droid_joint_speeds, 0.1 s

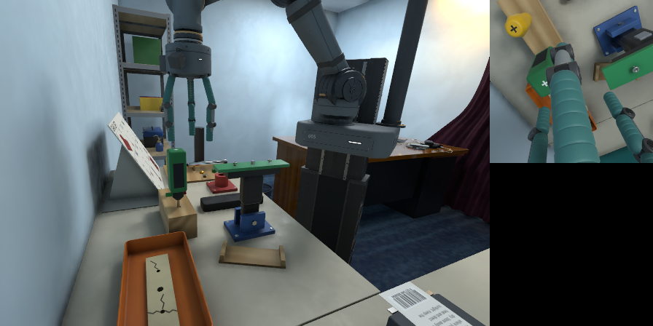R joints -20 60 30 83 -22 80 42, 515 -202 1064, -1 1 -100, -97 25 1, 86. Torso joints 812. Base. Camera 908 242 1169, -78 -55 -28, -59 81 5

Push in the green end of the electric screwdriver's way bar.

[0.12, -0.12, 0.24, -0.32, -0.02, 0.09, 0.55, 0.33, 0.000, 0.000, 0.000, 0.00]
